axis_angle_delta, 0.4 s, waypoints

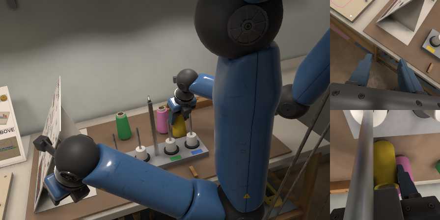R 604 -7 90, 44 -5 -90, 12 99 0, 47. L 356 472 212, 61 12 -79, 19 -98 0, 52. Base. Camera -207 502 694, 75 -42 -51, -54 -84 -10

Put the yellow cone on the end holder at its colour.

right position: 0.0 0.1 1.0; rotation: 0.31 -0.18 0.93 0.1; gripper: 3.7
left position: 0.0 0.0 0.0
base: 0.0 0.0 0.0
